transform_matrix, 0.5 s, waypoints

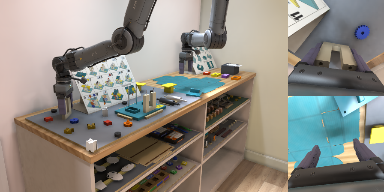R 349 -489 962, 0 0 -100, 0 100 0, 94. L 502 321 893, 0 0 -100, -58 82 0, 80. Base. Camera -498 977 1307, 60 -74 -30, -77 -63 0
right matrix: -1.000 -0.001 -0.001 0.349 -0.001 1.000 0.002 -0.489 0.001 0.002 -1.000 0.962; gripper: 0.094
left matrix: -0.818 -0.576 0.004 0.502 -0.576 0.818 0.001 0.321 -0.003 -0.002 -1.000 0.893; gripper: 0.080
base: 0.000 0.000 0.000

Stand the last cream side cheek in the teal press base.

left matrix: -0.828 -0.561 0.008 0.496 -0.561 0.828 0.001 0.315 -0.007 -0.004 -1.000 0.978; gripper: 0.070
